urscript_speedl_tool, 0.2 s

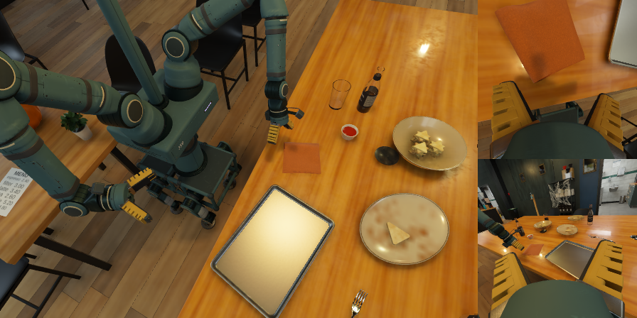R -283 606 281, 99 7 7, 7 0 -100, 87. L 92 854 632, 10 91 -40, -61 -26 -75, 87. Camera 941, -8 85 53, 100 9 0

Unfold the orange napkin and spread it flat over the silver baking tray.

speedl(in_tool([0.000, 0.000, 0.000, 0.00, 0.00, 0.00]), a=5) # right
rq_move(1) # right
speedl(in_tool([0.018, 0.064, 0.075, 0.71, 0.09, -0.50]), a=5) # left
rq_move(1) # left
